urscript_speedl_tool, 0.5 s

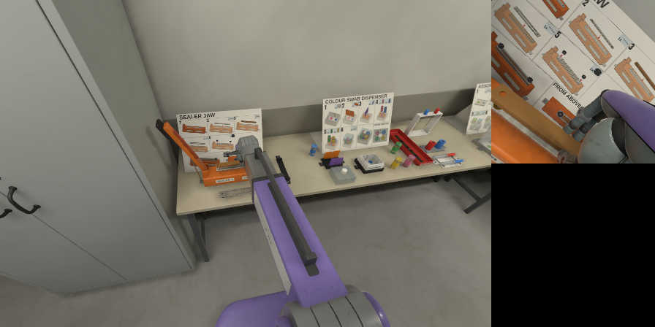R -24 749 712, 0 100 0, -18 0 98, 18, tips 16 30 122, 24 64 123, 6 64 122, -8 29 65, -17 31 58. Base. Head -10 47. Camera 867, 0 73 68, 100 0 0

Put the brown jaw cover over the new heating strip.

speedl(in_tool([-0.002, 0.001, 0.034, 0.00, 0.03, 0.02]), a=5)
rq_move(246)
set_thumb([0.000, 0.000, 0.000])
set_index([0.000, 0.000, 0.000])
set_middle([0.000, 0.000, 0.000])
set_ring([0.000, 0.000, 0.000])
set_little([0.000, 0.000, 0.000])
set_base([0.000, 0.000, 0.000])
set_head([0.00, 0.00])
